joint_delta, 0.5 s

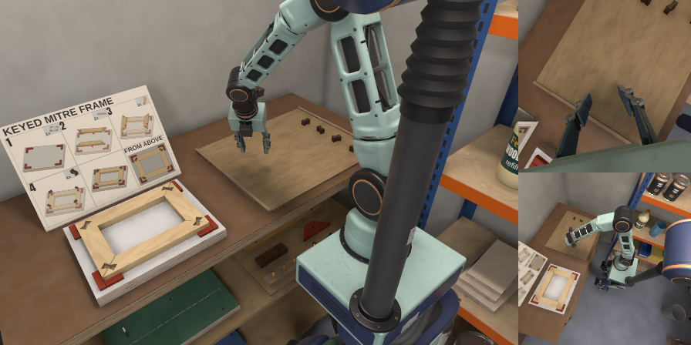R joints 3 19 11 119 -45 35 -91, 517 -33 109, 29 -31 -91, -72 -70 0, 60. Torso joints 357. Base. Camera -281 518 732, 65 -46 -60, -60 -80 -4

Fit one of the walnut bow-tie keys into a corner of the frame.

R578569439386551557518500
